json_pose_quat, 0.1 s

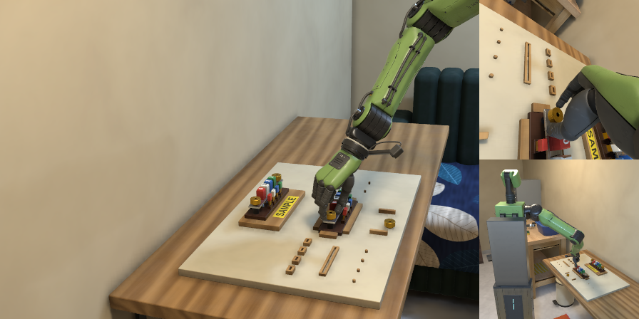R 275 -492 889, 3 -18 -98, 100 -5 4, 17, tips 15 24 124, 15 69 126, 6 43 74, -10 40 66. Base. Camera 1256 348 1491, -61 -71 -34, -75 66 -5
{"arm": {"position": [0.275, -0.492, 0.889], "rotation": [0.075, 0.724, 0.684, -0.050], "gripper": 0.017, "thumb": [0.015, 0.024, 0.124], "index": [0.015, 0.069, 0.126], "middle": [0.006, 0.043, 0.074], "ring": [-0.010, 0.040, 0.066]}, "base": [0.000, 0.000, 0.000]}

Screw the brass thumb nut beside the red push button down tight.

{"arm": {"position": [0.274, -0.494, 0.889], "rotation": [0.076, 0.725, 0.683, -0.049], "index": [0.015, 0.068, 0.126], "middle": [0.006, 0.044, 0.074]}}
